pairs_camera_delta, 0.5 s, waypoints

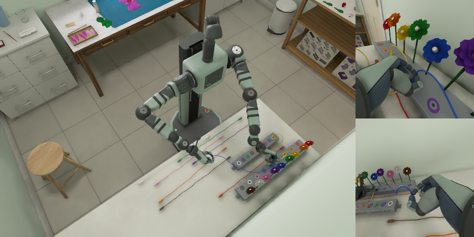R 213 232 1476, 85 5 52, 25 83 -50, 0, tips 14 29 91, 16 43 92, 5 37 56, -9 36 49. L 597 291 1564, 19 98 7, -96 20 -18, 0, tips 15 -31 90, 16 -45 91, 5 -37 53, -8 -36 47. Base. Camera 1570, -3 -50 -86

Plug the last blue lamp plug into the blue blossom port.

R: position x=+66 y=-29 z=+13 rotation rx=+0.7 ry=+0.0 rz=+1.8 grip=+1 thumb thumb_x=+1 thumb_y=+5 thumb_z=-2 index index_x=+1 index_y=-4 index_z=-3 middle middle_x=+0 middle_y=+0 middle_z=+0 ring ring_x=+0 ring_y=+0 ring_z=+0 | L: position x=-2 y=-8 z=-1 rotation rx=+0.2 ry=-0.1 rz=+0.1 grip=+11 thumb thumb_x=+0 thumb_y=+9 thumb_z=+1 index index_x=-1 index_y=-11 index_z=+0 middle middle_x=+0 middle_y=+0 middle_z=+6 ring ring_x=+0 ring_y=+2 ring_z=+8 | base forward=+0 left=+0 turn_left=+0.0
